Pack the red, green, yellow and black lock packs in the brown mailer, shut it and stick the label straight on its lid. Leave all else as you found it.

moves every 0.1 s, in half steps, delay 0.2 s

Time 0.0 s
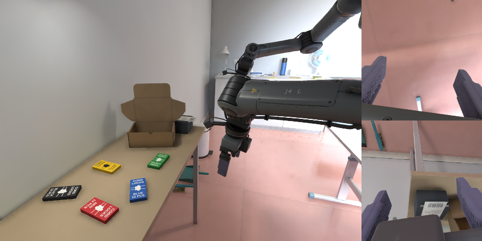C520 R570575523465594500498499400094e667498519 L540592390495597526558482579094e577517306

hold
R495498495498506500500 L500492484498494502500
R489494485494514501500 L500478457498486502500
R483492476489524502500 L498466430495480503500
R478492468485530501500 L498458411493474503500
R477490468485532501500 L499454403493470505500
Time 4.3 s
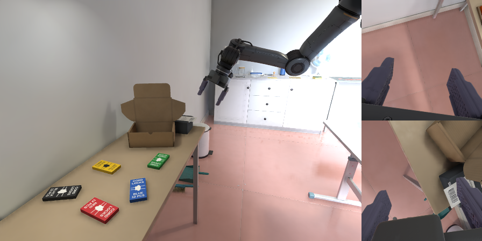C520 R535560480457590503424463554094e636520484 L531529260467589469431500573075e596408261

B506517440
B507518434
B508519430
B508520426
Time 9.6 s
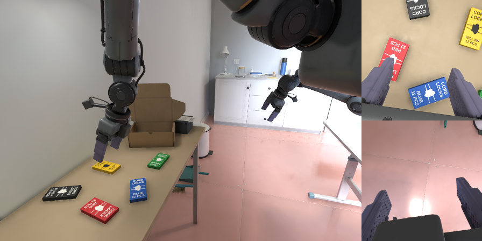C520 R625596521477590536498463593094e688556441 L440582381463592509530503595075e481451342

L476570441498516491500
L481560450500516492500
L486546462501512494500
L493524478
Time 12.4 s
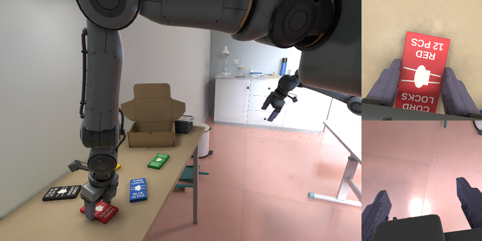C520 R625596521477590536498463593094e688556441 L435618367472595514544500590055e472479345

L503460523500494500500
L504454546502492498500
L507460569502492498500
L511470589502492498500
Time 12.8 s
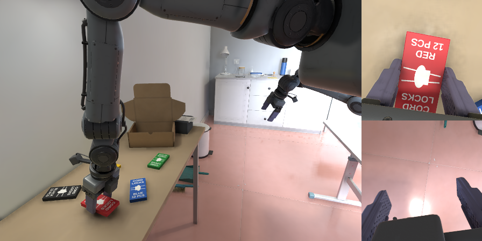C520 R625596521477590536498463593094e688556441 L436611372472595514541499591055e473473345

L514480600502492498500
L513484604502492498500
L516486602502492498500
L516484600502494498500
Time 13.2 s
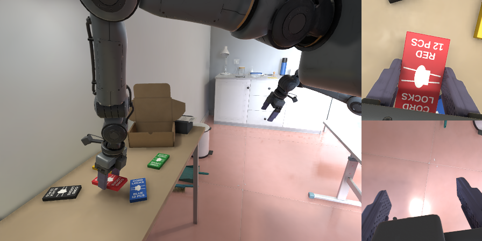C520 R625596521477590536498463593094e688556441 L438606394472595514535497594055e472476346

L516484602504494499500
L514482602504492499500
L516480600502492498500
L516476600502492498500
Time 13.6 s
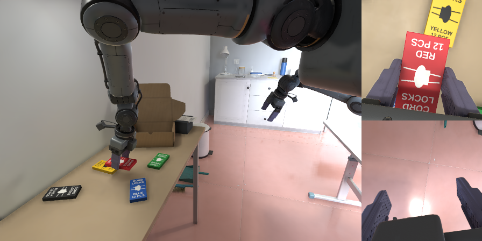C520 R625596521477590536498463593094e688556441 L442602416473595515530494595055e470487350

L516474600504492499500
L515474598504494499500
L514474600502494498500
L514474600502492498500e509552576
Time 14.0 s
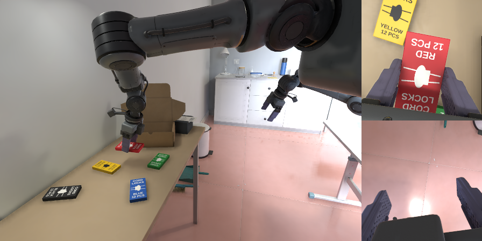C520 R625596521477590536498463593094e688556441 L445596438473595516525491596055e470501359

L516474602504492499500
L516478602504492499500
L517484598504492499500
L520492599502492498500
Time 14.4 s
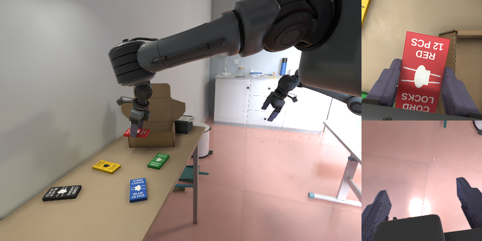C520 R625596521477590536498463593094e688556441 L449591461473595517519488598055e473511377

L525506596502490498500
L532528585500490500500
L534550565495490503500
L533572544493488505500
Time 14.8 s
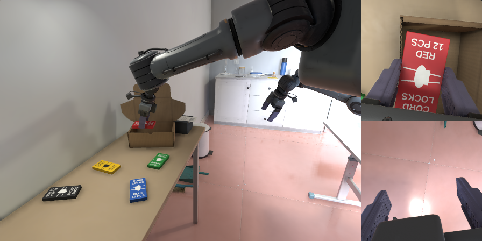C520 R625596521477590536498463593094e688556441 L454592481474595516512487598055e482517398

L528586529491488504500
L519580515489490504500
L511564505489492502500
L502548498491496502500
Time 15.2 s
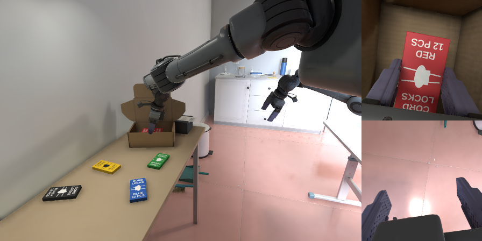C520 R625596521477590536498463593094e688556441 L461609489470595506503495600055e494522414

L500532498493498503514
L500516498496498501500
hold
hold
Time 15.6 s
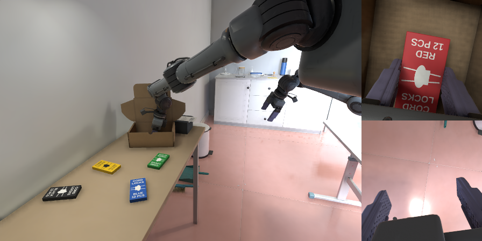C520 R625596521477590536498463593094e688556441 L461617489469595500501500600055e501524421

hold
hold
hold
hold
L496470501508502500500
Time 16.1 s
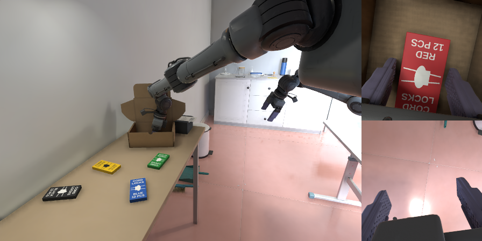C520 R625596521477590536498463593094e688556441 L461617489469595500501500600069e501524421

L491438502515504499500
L477414493516508500500
L466404488515510499500
L454410475510512500500
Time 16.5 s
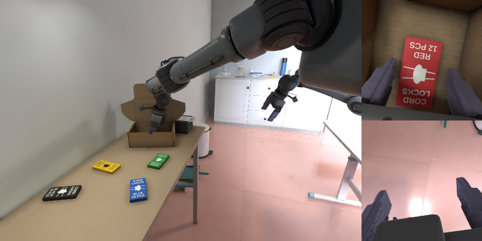C520 R625596521477590536498463593094e688556441 L459605488469595509504491600069e491521410

L446426467506514501505
L441456452502514502500
L442484438500514502500
L448512422498514502500
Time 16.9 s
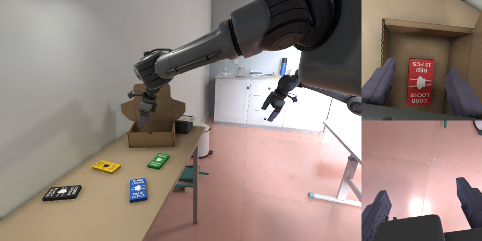C520 R625596521477590536498463593094e688556441 L448589481470594517514486598069e480515397

L448524412496514501500
L448522406494514501500
L448514404494514501500
L450512403494514501500
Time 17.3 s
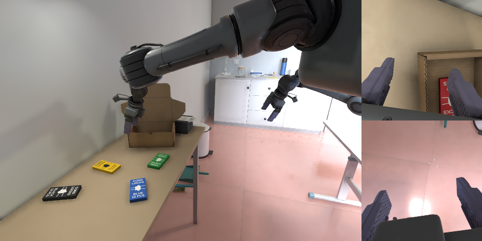C520 R625596521477590536498463593094e688556441 L436593462471594518525490596074e474511380

L453514401491512502500
L455518401491512502500
L456522406492512500500
L461520417494510501500
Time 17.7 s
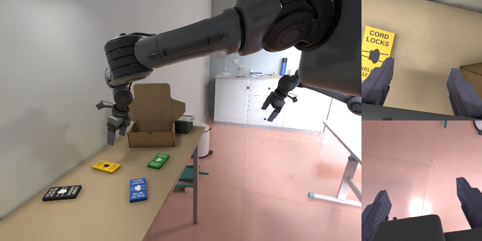C520 R625596521477590536498463593094e688556441 L425596440471595515534496594074e471504366

L470516434496508501500
L484510463496506499500
L496504489498502500500
hold
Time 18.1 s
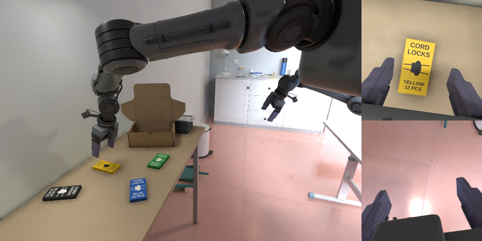C520 R625596521477590536498463593094e688556441 L418600426472595513541500591074e470500359

L500500500
L498502500500500500496
L500520500
L504540501500498500500
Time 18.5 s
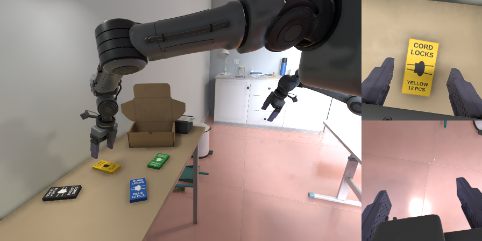C520 R625596521477590536498463593094e688556441 L418600426472595513541500591074e470500359

L504548501500498500496
L502546498
L500540498500498500496
L502534500
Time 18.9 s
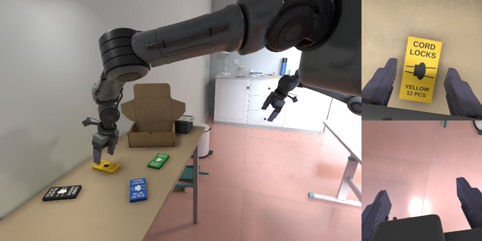C520 R625596521477590536498463593094e688556441 L419610426472595512540500592066e471505362

L502534500
L500530500
L502518500
hold
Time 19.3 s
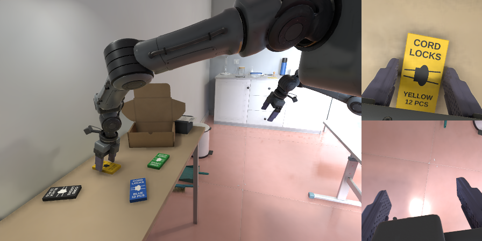C520 R625596521477590536498463593094e688556441 L419617426472595512539500592062e472510364

hold
L498500500500500502496
hold
hold
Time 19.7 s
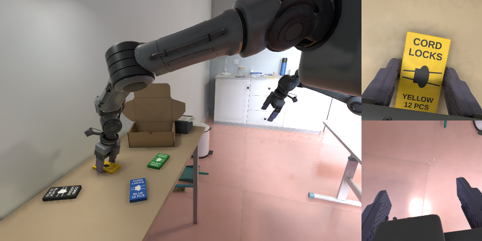C520 R625596521477590536498463593094e688556441 L419618426471595512539500592062e472510365

L500500500500500500496
hold
L500500500500500500496
hold
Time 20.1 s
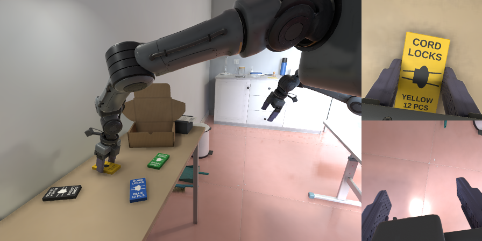C520 R625596521477590536498463593094e688556441 L419618426471595512539500592055e472510365

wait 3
L505472507500498498500
L511446517502494498500
L518434537502490498500
L533438561503490497500
L546446578503490497500
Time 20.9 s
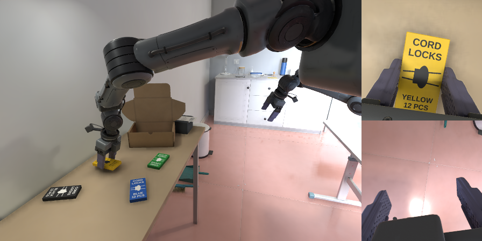C520 R625596521477590536498463593094e688556441 L421610428471595512536499593055e471506363

L552454586502488498500
L554458586502488498500
L554458586503488497500
L550458587505490497500
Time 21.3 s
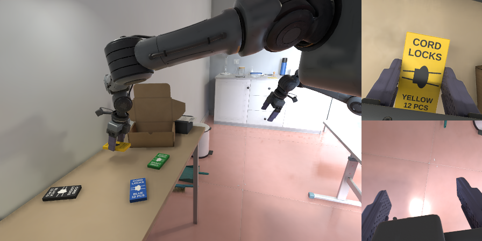C520 R625596521477590536498463593094e688556441 L431598446472595512528496596055e472509372

L547458591506490499500
L546468595508488500500
L548484595508488500500e524510575
L554512586504488501500
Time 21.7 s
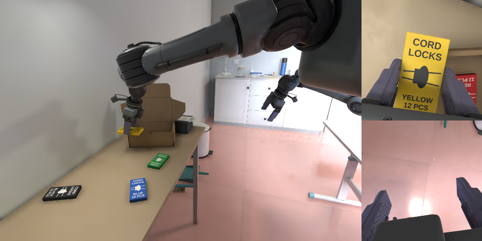C520 R625596521477590536498463593094e688556441 L442589465472595514520492598055e476513387

L559538573500488500500
L561564557496488501500
L552578541492488500500
L537578525490490500500
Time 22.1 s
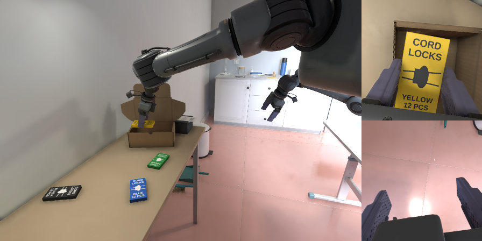C520 R625596521477590536498463593094e688556442 L454594483471595513510490599055e485517404

L522568513489490502500
L509550504491492502500
L504536501494496501514
L500518498
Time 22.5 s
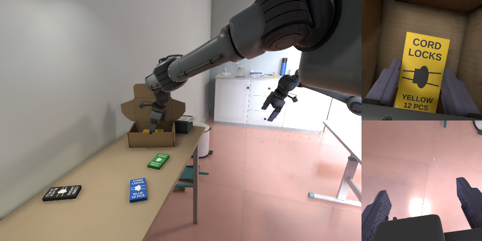C520 R625596521477590536498463593094e688556442 L462610488470595503502498600055e496522417

L500504500
hold
hold
hold
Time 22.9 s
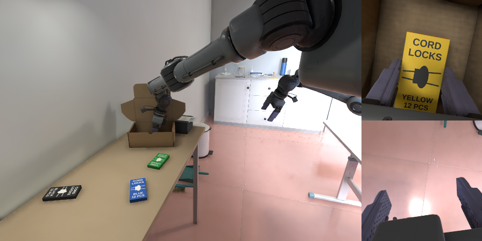C520 R625596521477590536498463593094e688556442 L462613488470595500501500600066e498522419

hold
hold
L496474501506500499500
L492444500512502501500
L473422492516504502500
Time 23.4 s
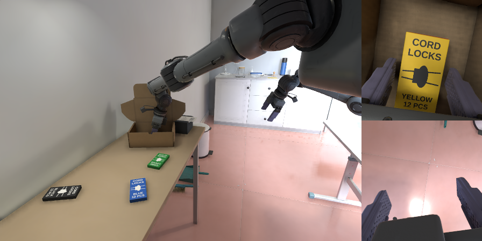C520 R625596521477590536498463593094e688556442 L462612488470595501501499600069e496522417

L458416484516502500500
L445422473513500499500
L435438461508500500504
L433460444
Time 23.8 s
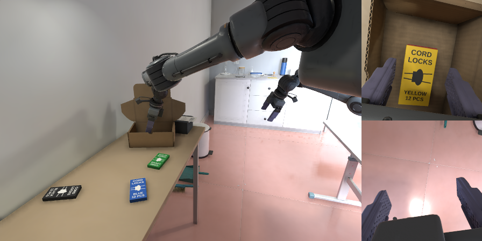C520 R625596521477590536498463593094e688556442 L455595486469594513503487599069e484517403

L432480429502498500500
L439496418500498500500
L444508413498496500500
L446516412496496499500
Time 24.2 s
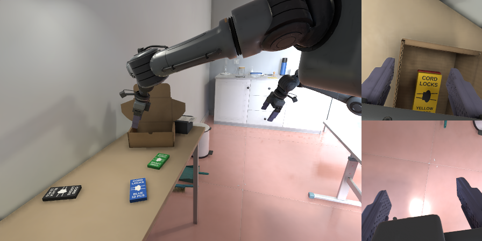C520 R625596521477590536498463593094e688556442 L440588472469594515502485599073e476512388

L450518413494496499500
L451516411494496499500
L451514409496496499500
L451510407496496499500
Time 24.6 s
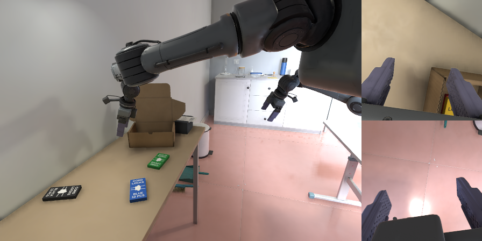C520 R625596521477590536498463593094e688556442 L429591453469595511499488599073e473509376

L451508409494496501500
L451506411494496501500
L449506408496496499500
L450506406496496499500
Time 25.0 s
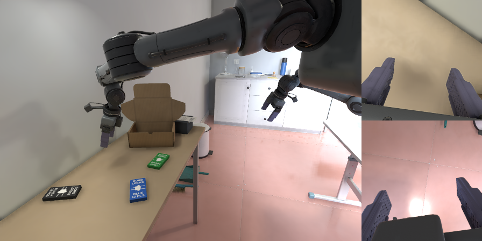C520 R625596521477590536498463593094e688556442 L418593433469595507496492600073e471503365

L451508407494496501500
L453512407494496501500
L455514408496496501500
L455514408496496501500
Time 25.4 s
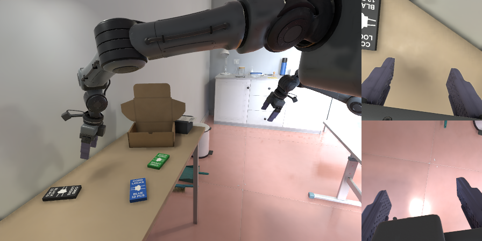C520 R625596521477590536498463593094e688556442 L407595412469595502493496600073e470498358

L455514410496496499500
L462512422496496499500
L473508440
L485504468498498502500
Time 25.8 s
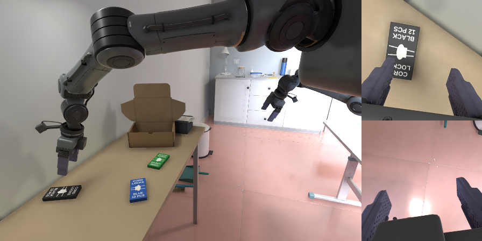C520 R625596521477590536498463593094e688556442 L397598392469595498490499599073e470496354

hold
L500500500
hold
L500504500500500500496
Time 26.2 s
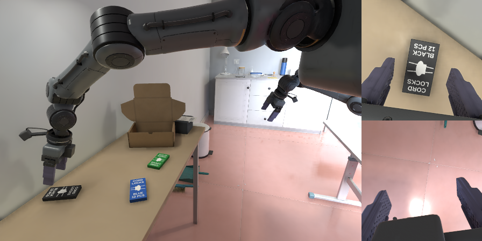C520 R625596521477590536498463593094e688556442 L394599386469595497489500599073e470496354

L502522502
L503540503
L503550503500502500500
L502548500500502500496
